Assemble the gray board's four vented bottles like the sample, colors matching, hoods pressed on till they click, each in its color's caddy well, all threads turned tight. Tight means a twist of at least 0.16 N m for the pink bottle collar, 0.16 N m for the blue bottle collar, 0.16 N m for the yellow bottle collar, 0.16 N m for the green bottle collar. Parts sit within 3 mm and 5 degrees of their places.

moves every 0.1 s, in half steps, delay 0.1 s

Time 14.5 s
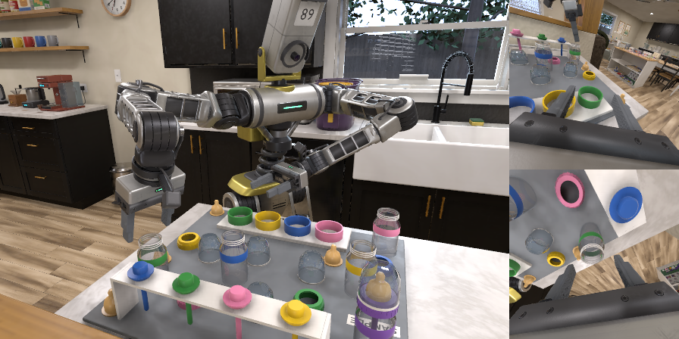C519 R445580393475594522434500425071e429525446 L500589463419517444443500582068e607544500

R502532500
R502552500e500526492
R502562500e500530492
R500562500500500502500
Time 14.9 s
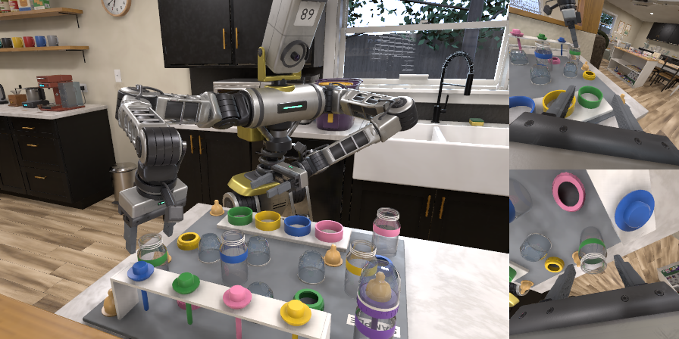C519 R446588393475594523434500425071e429528446 L500589463419517444443500582068e607544500

R500550500
R500534500500500500500
hold
hold
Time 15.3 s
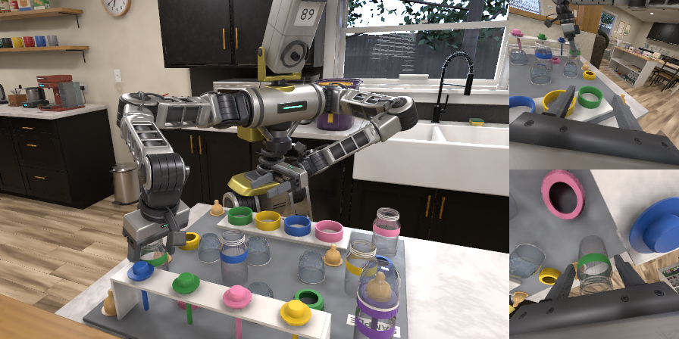C519 R446597393474594523434500425071e430531445 L500589463419517444443500582068e607544500

hold
R500500500500500500479
hold
hold
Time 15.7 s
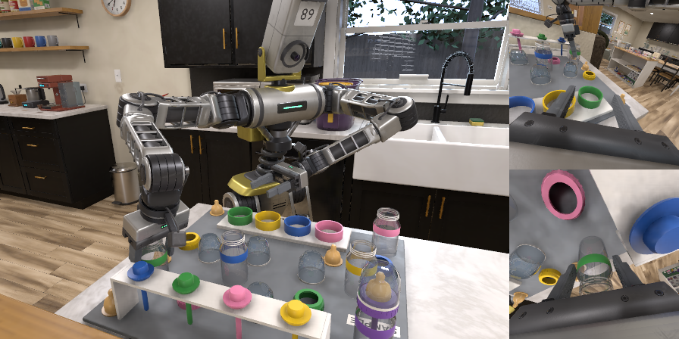C519 R446597393474594523434500425055e430531445 L500589463419517444443500582068e607544500

hold
hold
R500500500500500500494
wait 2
R504468504
R508438512
R522424532
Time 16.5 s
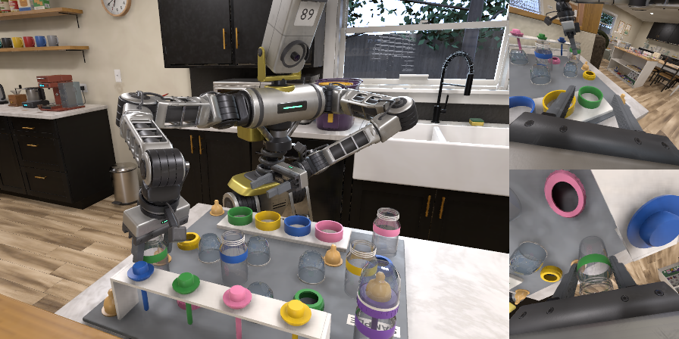C519 R446593393474594523434500425055e429531445 L500589463419517444443500582068e607544500

R536428554
R548444570
R553464582
R557480588
